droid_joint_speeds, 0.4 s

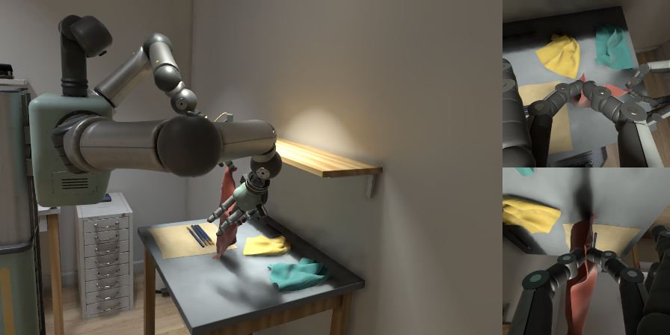R joints 114 68 -112 117 -57 28 -41, 471 -209 190, 2 57 -82, -99 -12 -10, 0, tips 0 -9 146, 23 78 145, 0 7 147, -23 86 142. L joints 138 6 -102 120 -66 -1 -75, 479 -81 319, 60 -19 -78, -24 -97 5, 0, tips 0 4 144, 23 -87 141, 0 -8 148, -23 -88 141. Torso joints 697. Base. Camera 72 -1086 560, 42 88 -22, 91 -42 7

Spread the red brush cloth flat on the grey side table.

[0.14, 0.03, 0.03, 0.07, -0.20, -0.14, 0.03, 1.00, 0.000, 0.000, 0.000, 0.000, 0.000, 0.000, 0.000, 0.000, 0.000, 0.000, 0.000, 0.000, 0.05, -0.29, -0.04, -0.27, -0.16, 0.24, 0.54, 1.00, 0.000, 0.000, 0.000, 0.000, 0.000, 0.000, 0.000, 0.000, 0.000, 0.000, 0.000, 0.000, -0.001, 0.000, 0.000, 0.000]
